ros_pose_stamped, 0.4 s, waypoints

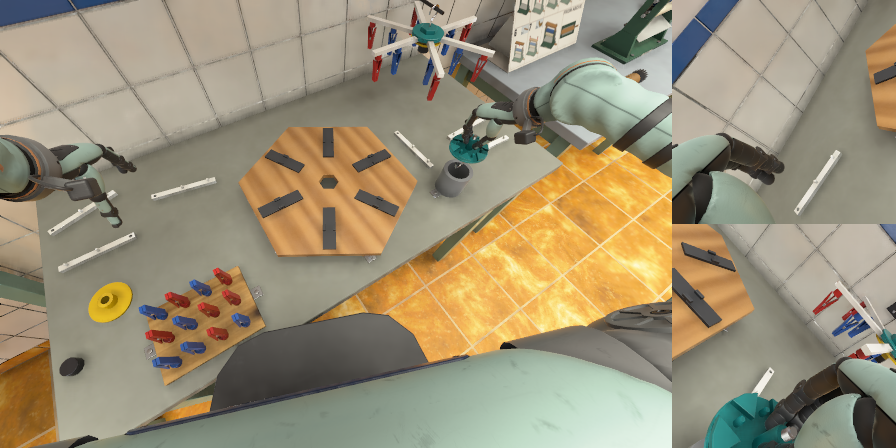R 476 -397 164, 1 0 -100, 94 35 1, 9, tips 13 30 104, 18 51 105, 3 52 105. L 396 253 250, 0 0 -100, -100 0 0, 81, tips 13 10 103, 18 -89 104, 3 -90 105. Base. Camera 106 -14 588, 47 -10 -88, -19 -98 2
right_pose: {position: {x: 0.4756, y: -0.3967, z: 0.1644}, orientation: {x: 0.571, y: 0.821, z: 0.001, w: 0.003}}
right_gripper: {position: 0.0087}
right_thumb: {thumb_x: 0.0130, thumb_y: 0.0301, thumb_z: 0.1042}
right_index: {index_x: 0.0177, index_y: 0.0512, index_z: 0.1052}
right_middle: {middle_x: 0.0032, middle_y: 0.0516, middle_z: 0.1050}
left_pose: {position: {x: 0.3956, y: 0.2528, z: 0.2504}, orientation: {x: 0.707, y: -0.707, z: -0.001, w: 0.000}}
left_gripper: {position: 0.0806}
left_thumb: {thumb_x: 0.0127, thumb_y: 0.0104, thumb_z: 0.1033}
left_index: {index_x: 0.0178, index_y: -0.0891, index_z: 0.1042}
left_middle: {middle_x: 0.0034, middle_y: -0.0896, middle_z: 0.1052}
base: {forward: 0.0000, left: 0.0000, turn_left: 0.000}

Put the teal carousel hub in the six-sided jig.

right_pose: {position: {x: 0.4839, y: -0.2355, z: 0.1840}, orientation: {x: 0.571, y: 0.821, z: 0.000, w: 0.002}}
right_gripper: {position: 0.0000}
right_thumb: {thumb_x: 0.0142, thumb_y: 0.0397, thumb_z: 0.1006}
right_index: {index_x: 0.0171, index_y: 0.0444, index_z: 0.1031}
right_middle: {middle_x: 0.0035, middle_y: 0.0494, middle_z: 0.1043}
left_pose: {position: {x: 0.3960, y: 0.2532, z: 0.2501}, orientation: {x: 0.707, y: -0.707, z: 0.000, w: 0.000}}
